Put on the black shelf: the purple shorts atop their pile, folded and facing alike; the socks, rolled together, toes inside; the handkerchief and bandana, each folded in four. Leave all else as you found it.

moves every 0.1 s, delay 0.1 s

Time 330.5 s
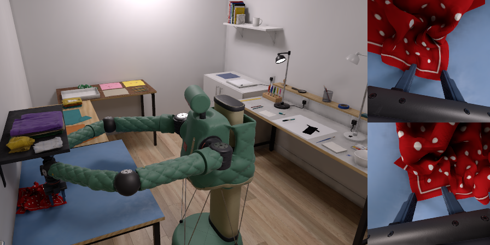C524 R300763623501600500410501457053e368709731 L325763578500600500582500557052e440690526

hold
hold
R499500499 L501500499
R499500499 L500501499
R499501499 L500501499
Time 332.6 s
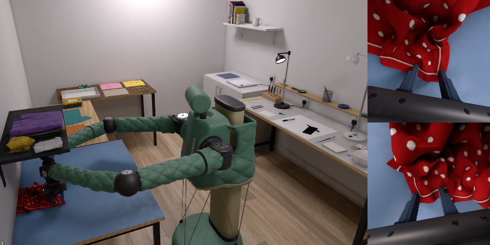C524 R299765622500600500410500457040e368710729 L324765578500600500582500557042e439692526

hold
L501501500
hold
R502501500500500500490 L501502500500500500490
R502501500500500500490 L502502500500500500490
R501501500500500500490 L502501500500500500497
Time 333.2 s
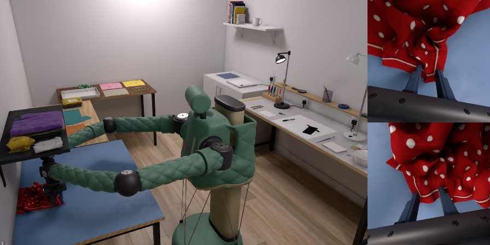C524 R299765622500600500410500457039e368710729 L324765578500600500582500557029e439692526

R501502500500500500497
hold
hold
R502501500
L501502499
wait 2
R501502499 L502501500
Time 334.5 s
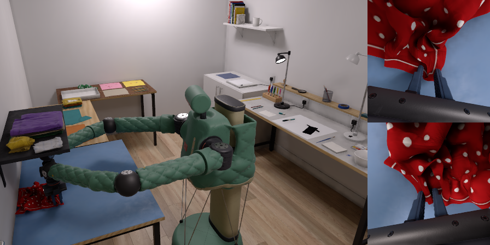C524 R299765622500600500410500457017e367710729 L324765578500600500582500557017e439692526

R502502500500500500497
L502501500
R501502500500500500494 L502501500500500500493
R501502500500500500494 L502502499500500500493
R502501500500500500495 L501502499500500500495
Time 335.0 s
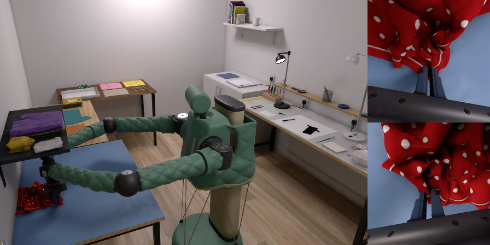C524 R299765622500600500410500457011e368710729 L324765578500600500582500557006e440692526

R502501500500500500495
R501502500500500500495 L502502500
hold
L502501500
hold
L501502500
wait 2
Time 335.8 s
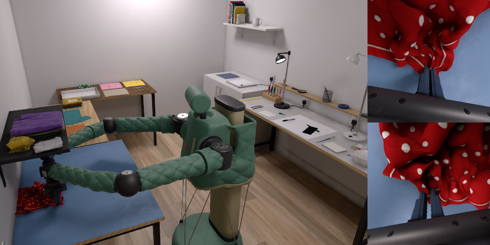C524 R299765622500600500410500457009e368710729 L324765578500600500582500557002e440692526

R504496501 L504496500
R508489502 L508490500
R514482505500500501500 L514484500500501502500
R519479507499500503500 L520480499499503503500
R524482509498500505500 L525482498498504505500
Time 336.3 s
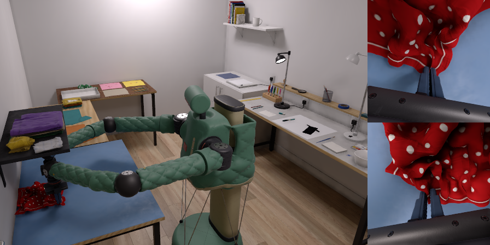C524 R302762623499600500410499457009e368709732 L327762578499600499582501557002e442690523

R527487509497500507500 L528488498497505506500e514493482
R527492509497501507500 L529493498496506507500e515492482
R528493509497501507500 L530494498496506507500e517494481
R528494509497500506500 L530494497497506507500e517498481
R528493509496500506500 L530492497497505506500e518496482
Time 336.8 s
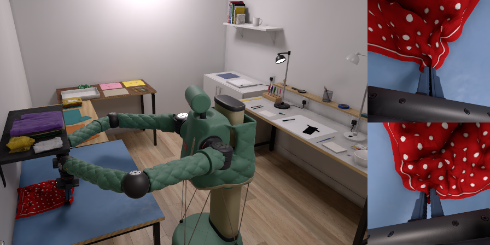C524 R315756628487599495410486458009e371708748 L341756577487599494587514548002e453683510

R528490508497501506500 L530491498497504506500e517495484
R527488508498501505500 L529489499497504505500e515494487
R527485508498500504500 L529485499498502504500
R526483507498500503500e505496513 L528483499498501503500
R525481506499500503500e503492508 L526480499499500502500
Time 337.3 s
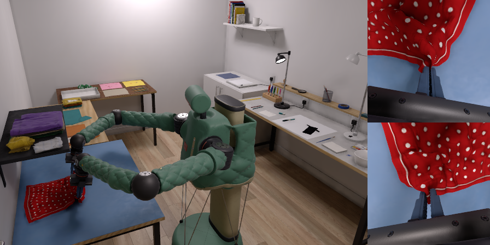C524 R330751633476597489412474460009e375707761 L357751577476597490588526541002e465677500

R524479506499500502500e503495508 L525479500499500502500
R523478506499500502500e503496507 L524479499499500502500
R521474505499500502500 L522474500499500503500
R521475504499500502500 L522475500499500502500
R519476504499500502500 L521477499499500502500
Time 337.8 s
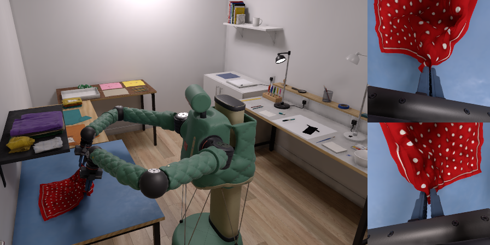C524 R342740637472595487414469460009e378702767 L370740577471595488586531540002e474670495

R515479503500500502500 L516479500499500502500
R511485502500500501500 L511485500
R506492500 L505492500
L502496500
hold
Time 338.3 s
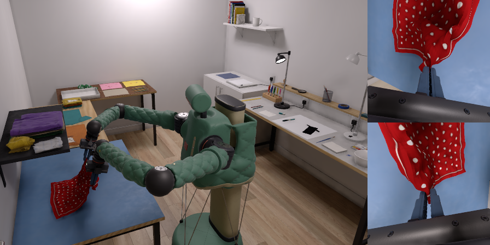C524 R349731638469594486414466461009e379699770 L377731577469594486586534539002e479666492

hold
hold
R507500504501500499500 L509502501501500499500
R514504508502500497500 L517505502502500497500
R521509512503500494500 L525509504502500494500
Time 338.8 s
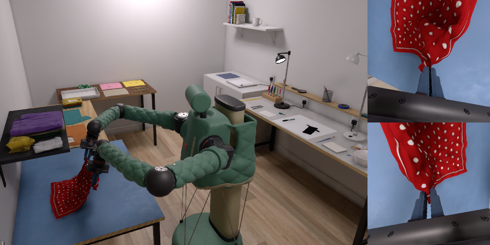C524 R350732639471595487414468460009e379699770 L379732577471595487586532540002e480666492

R526513516503500492500 L530513505503500492500
R528515517504500491500 L533516506504500492500e504510495
R529516517504500491500 L533517508504500491500
R529516515504500491500 L532517509504500491500
R528518514504500491500 L530518509504500491500
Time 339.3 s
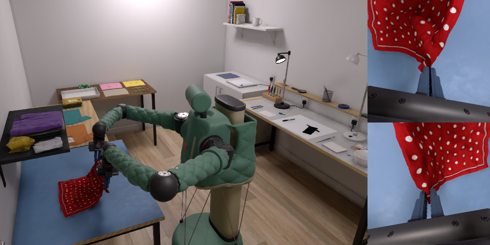C524 R364740648485599493410483459009e382702776 L395740581484599493590517541002e483669489

R528519513504500491500e503507505 L530518509504500491500
R526518512504500492500e502505503 L528518509504500492500
R522515510503500494500 L523516508503500494500e498511499
R516510507502500495500e501507500 L516511506502500495500
R509504504 L508504504
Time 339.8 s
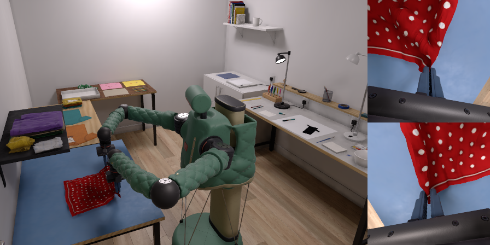C524 R377749655498600499409498458009e385705780 L408750586498600499591502542002e484676486

R504503501501500499500 L504503501501500499500
hold
hold
hold
R501498500
hold
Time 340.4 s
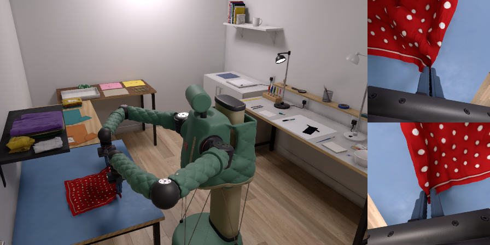C524 R378751655500600500409500458009e385706780 L410751586500600500591500542002e484677486

hold
hold
R502498500501500498500 L502499500501500498500
R503499501502500496500 L503499501502500496500
R504500501503500494500 L504499501503500494500
R505500502504501493500 L505500501504500492500
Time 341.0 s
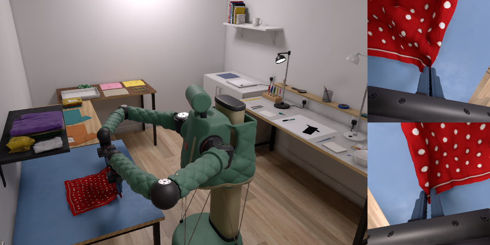C524 R378751656504600502409505458009e385706780 L410751587504600502591496542002e484677486

R505500502504501492500 L505501501504500491500
R504501501504500491500 L505502501504500491500
R504503501504500491500 L505503501504500491500
R504503501504500491500 L505504500504501491500
R504504501504500491500 L504504500504500491500
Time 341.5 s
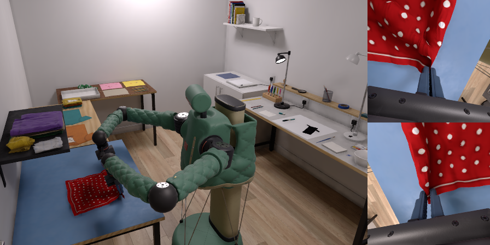C524 R380753657520597509411522460009e383707777 L412753588520597510589477541002e482681487

R503506501504500492500 L503506500504500492500
R500512499 L500512499e493511503
R497516498 L497516498e493508504
R496514498498500504500e499506498 L496515498498500504500e495507502
R496510497497500507500e501502501 L496511498497500507500e498505501
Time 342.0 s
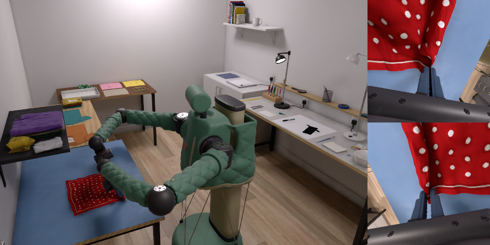C524 R380759656529595513414532460009e382710774 L412760587529595513586468539002e480685487

R497505498496500509500 L497506498496500509500
R498505498496500509500 L498505498496500509500
R498504499496500509500 L498504498496500509500
R498503498496500509500 L498503498496500509500
R498501498496500509500 L498501498496500509500
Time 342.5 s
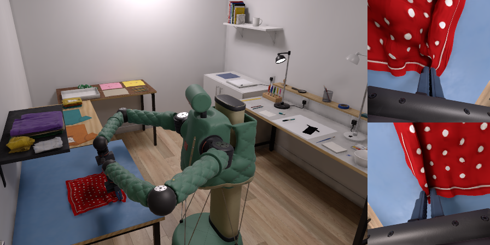C524 R378763656513599506410515459009e383711777 L410763586513599506590486541002e481685487

R499500498496500509500 L499500498496500509500
R499500499497500507500 L499500499497500507500
R500499499498500505500 L500500499498500505500
L500500499499500503500
hold
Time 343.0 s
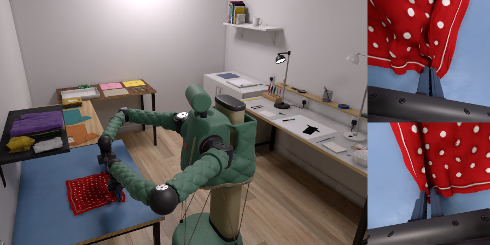C524 R377764655501600501409501458009e385711780 L409764586500600501591499541002e482684486

L501499500
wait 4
L501500500
hold
hold
hold
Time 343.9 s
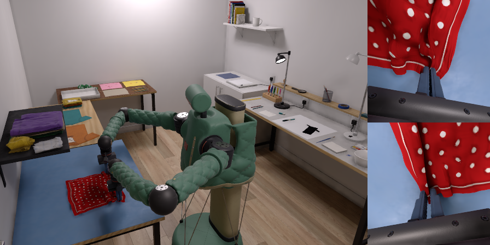C524 R377764655501600501409501458009e385711780 L408764586500600501591500541002e482684486

R501499500
hold
R501500500 L501500499
hold
R501500500
hold
R501500499 L501500500
